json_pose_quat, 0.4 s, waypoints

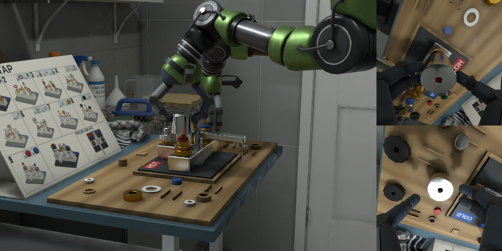R 496 -182 81, 0 0 -100, -49 87 0, 66, tips 0 -42 141, 12 41 142, -12 41 142. L 480 73 137, 0 0 -100, 88 47 0, 45, tips 0 32 131, 12 -31 132, -12 -31 132. Base. Camera 52 1174 379, 34 -92 -21, -94 -35 0
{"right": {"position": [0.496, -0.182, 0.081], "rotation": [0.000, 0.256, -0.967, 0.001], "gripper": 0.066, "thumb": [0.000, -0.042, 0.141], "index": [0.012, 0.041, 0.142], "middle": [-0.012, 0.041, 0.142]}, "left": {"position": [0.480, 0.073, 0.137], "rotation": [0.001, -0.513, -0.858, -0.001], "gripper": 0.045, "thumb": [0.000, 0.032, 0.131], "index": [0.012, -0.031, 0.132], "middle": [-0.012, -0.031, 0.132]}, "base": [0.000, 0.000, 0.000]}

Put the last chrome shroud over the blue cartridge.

{"right": {"position": [0.494, -0.182, 0.068]}, "left": {"position": [0.478, 0.073, 0.127], "rotation": [-0.005, -0.513, -0.859, -0.002], "gripper": 0.031, "thumb": [0.000, 0.028, 0.129], "index": [0.012, -0.028, 0.132], "middle": [-0.012, -0.028, 0.131]}}
